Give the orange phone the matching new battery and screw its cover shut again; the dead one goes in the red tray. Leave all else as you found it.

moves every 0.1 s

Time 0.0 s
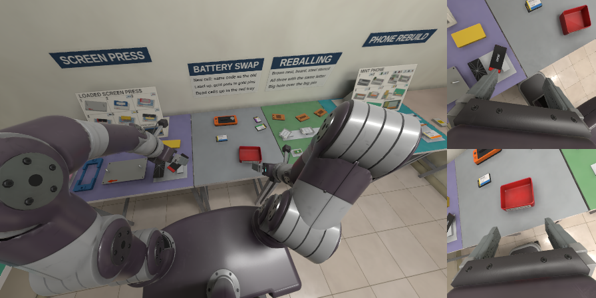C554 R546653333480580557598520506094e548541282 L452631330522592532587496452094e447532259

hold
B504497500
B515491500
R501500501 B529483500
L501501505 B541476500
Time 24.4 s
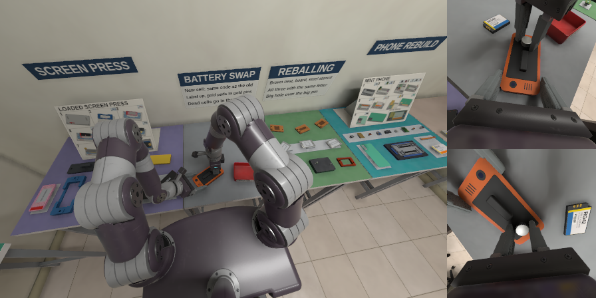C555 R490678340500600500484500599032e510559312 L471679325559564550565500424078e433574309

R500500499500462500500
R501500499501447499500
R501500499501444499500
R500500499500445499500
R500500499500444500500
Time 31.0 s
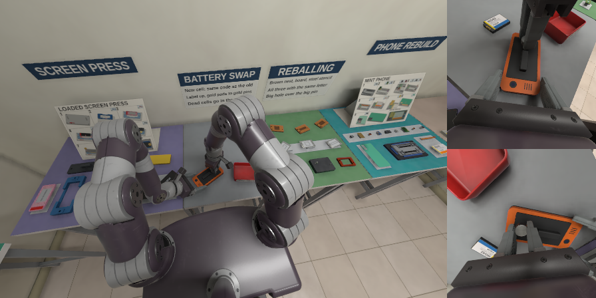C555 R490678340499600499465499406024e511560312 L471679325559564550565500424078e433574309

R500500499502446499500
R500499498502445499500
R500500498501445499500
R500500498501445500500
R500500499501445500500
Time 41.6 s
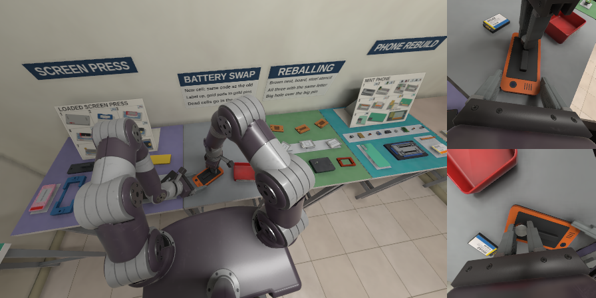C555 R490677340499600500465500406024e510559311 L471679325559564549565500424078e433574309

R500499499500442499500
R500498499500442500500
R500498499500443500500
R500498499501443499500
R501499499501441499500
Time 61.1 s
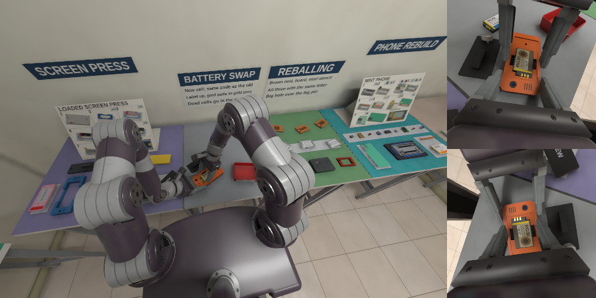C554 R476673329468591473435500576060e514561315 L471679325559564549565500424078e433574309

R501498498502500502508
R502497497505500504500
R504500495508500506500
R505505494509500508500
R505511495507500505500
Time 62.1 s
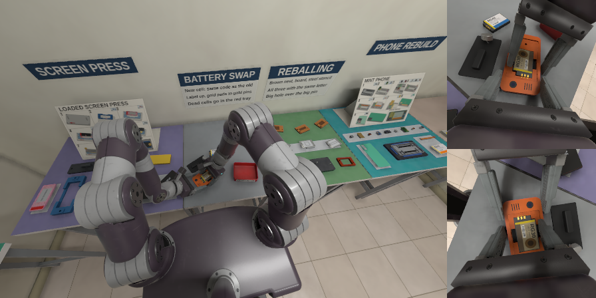C554 R478680328458589484436483575068e517565313 L471679325559564549565499424078e433574310

hold
R500505499499501499500
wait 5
R500503500500500500495
R500501500
R500500500501500500500
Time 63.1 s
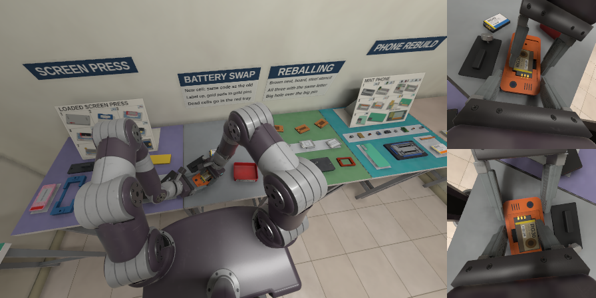C554 R478680328458589485436482575060e517565313 L471679325559564549565499424078e433574310

R500500499501500501500
R500500499502500501505
R500500499502500502500
R500499499502500502500
R500499499503500503500
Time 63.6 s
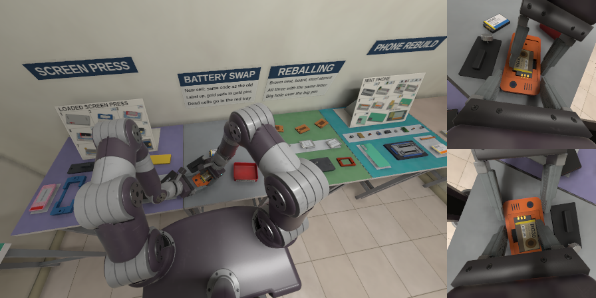C554 R478680328457589486436481575060e517564312 L471679325559564550565500424078e433574310

hold
R500499499503500503500
R500499499503500503500
R501499499504500503500
R501499499504499503500
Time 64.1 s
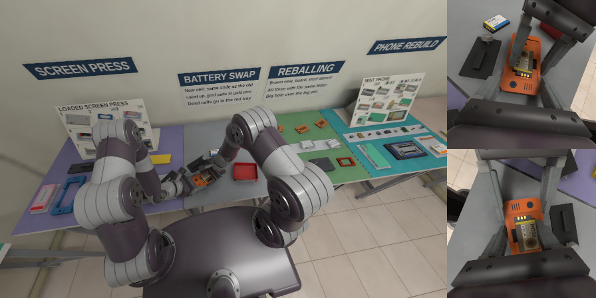C554 R478679328454588489437476574061e519565310 L471679325559564550564500423078e433574310

R501499499504499504500
R501499499505499504500
R501499499505500504500
R501499499505500504500
R501500499505500504500
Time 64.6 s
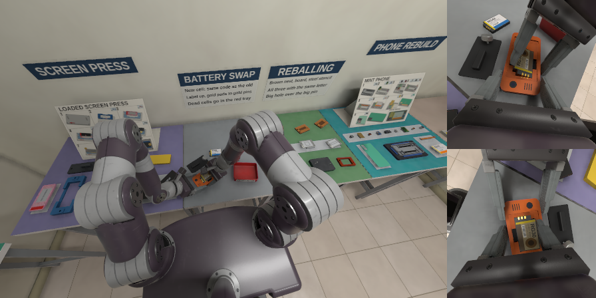C554 R478678328449586495439468573062e521565306 L471679325559564550565500424078e433574310

R501500499506499504500
R501500499506499504500
R501500499506499504500
R501500499505500503510
R500500500501500500506
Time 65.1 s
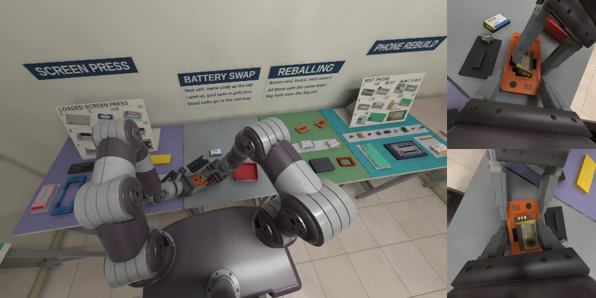C554 R478677327443582501442458570062e525567302 L471679325559564550565500424078e433574310

R499499501497499496500
R496494503492499493500
R494489506488500490500
R492489508485500488500
R492493509486500489500
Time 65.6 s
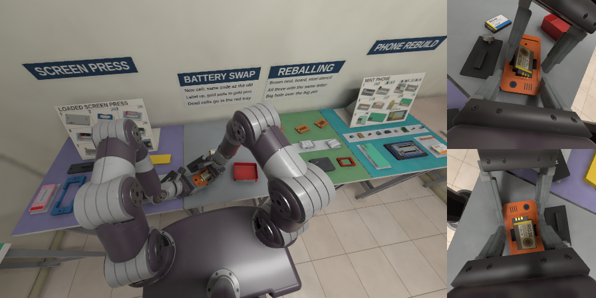C555 R477675329456589486436480575068e518561310 L471679325558564550566500425078e433574309

R495496507491500493500
R499499502
hold
hold
R499503500497500497500
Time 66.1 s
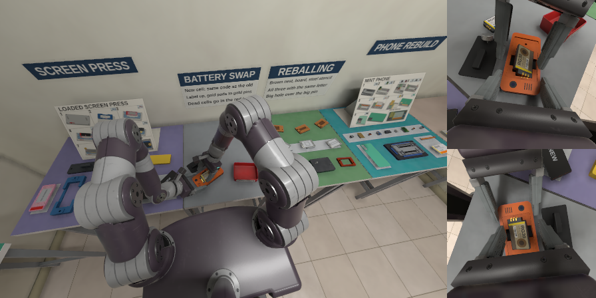C554 R475674331462590479435490576068e515561314 L471679325559564550565500424078e433574309

R499507501493500494500
R499510502491500493500
R499509501491500493500
R498509501492500493500
R499509501494500494500
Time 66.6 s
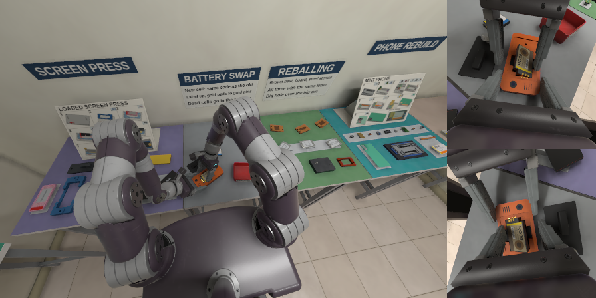C555 R474678332473590466435509576068e509567321 L471679325559564549565500424078e433574309

R499507501497500497500
R500504500499500500494
hold
R499504501502501501500
hold
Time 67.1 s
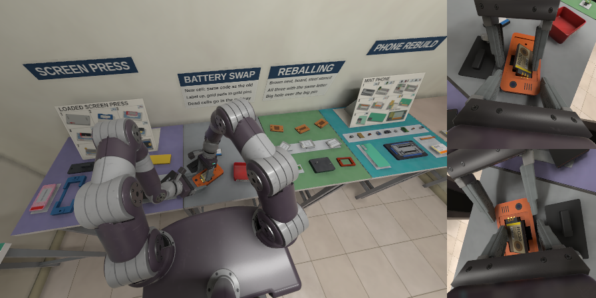C554 R474679332477590462436515575062e508569323 L471679325559564549565500424078e433575310

R498503501504500503496
R498502501509500507500
R498502502510500508500
hold
R499504502503500503500
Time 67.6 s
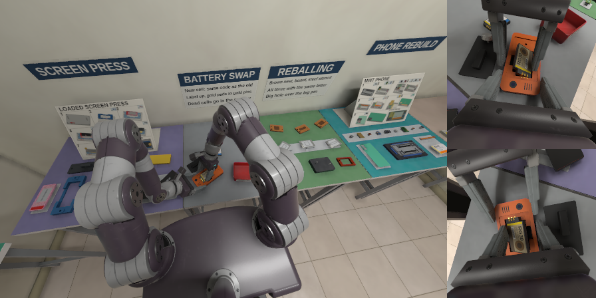C554 R474678332472591469435506576059e510567321 L471679325559564550565500424078e432575310

hold
hold
R499505502503500502500
hold
hold
R500501500502500501503
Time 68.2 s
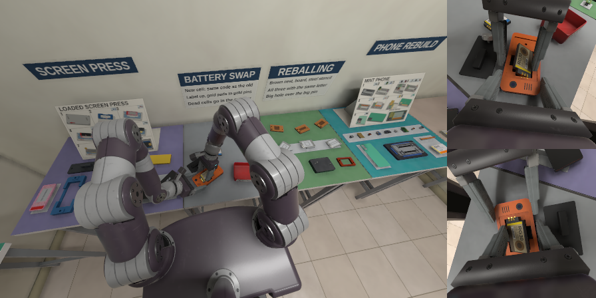C554 R474678332471590469435506576059e510566321 L471679325559564550565500424078e433575310

R501498499501500500500
R501495499
R501490498
R501484498501499501500
R501481499501498501522
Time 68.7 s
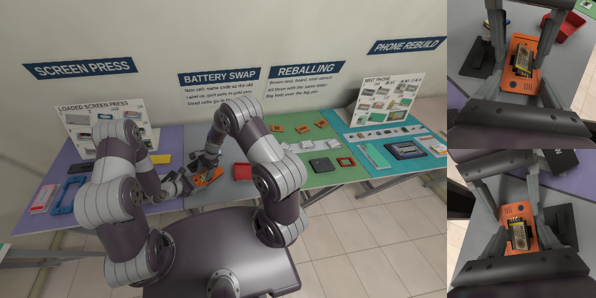C555 R475674331471591469435505576077e511563318 L471679325559564550565500424078e433574309

R502483499504492501500
R502489498506486501500
R502495499508483501500
R502499499509482501500
R503500499509482501500
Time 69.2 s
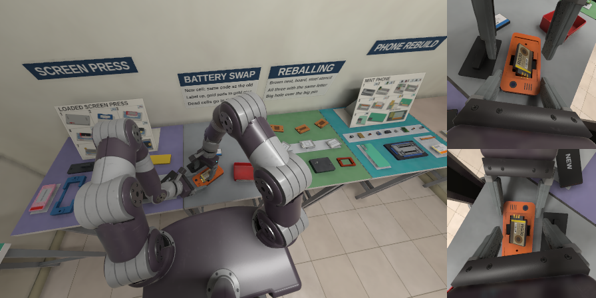C555 R475670331476594474417495556084e512559314 L471679325559564550565500424078e433574309

R503500498508482501500
R503500498508482501500
R502500498508482501500
R502500499508482500500
R503500499508482500500
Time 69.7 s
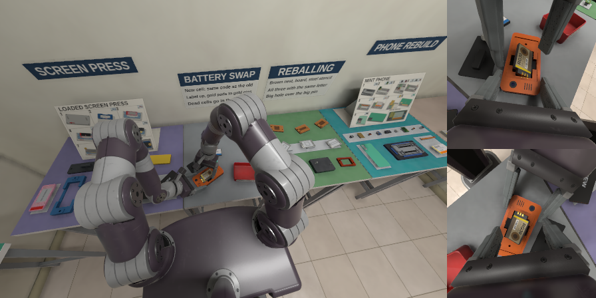C555 R477671331482597481404487525084e511558311 L471679325559564549565500424078e433574309

R503500499507481499500
R502501499507481499500
R502501499507482499500
R503500498507482499500
R503499498506481498500
